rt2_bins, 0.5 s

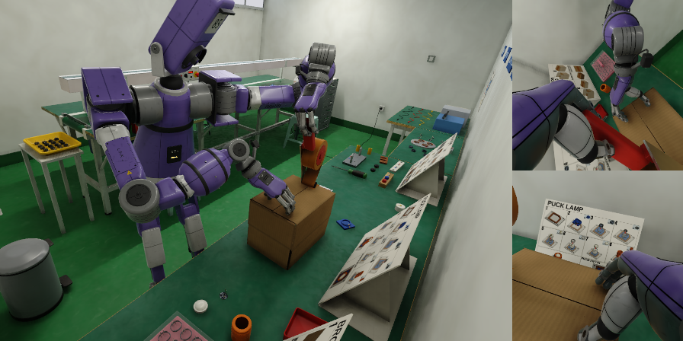R 388 214 1011, -4 43 -90, 96 26 7, 73, tips 16 3 124, 21 91 126, 4 92 125, -10 93 121. L 379 297 1237, 16 23 -96, -33 93 17, 19, tips 19 -21 125, 20 -55 125, 7 -55 125, -12 -46 120. Base. Camera 956 -329 1522, -70 54 -46, 57 82 8

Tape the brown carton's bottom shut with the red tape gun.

0 128 128 128 128 128 128 59 128 128 128 128 128 128 128 128 128 128 128 128 130 122 128 128 128 128 245 127 128 128 128 128 128 128 128 128 128 127 128 128 128 128
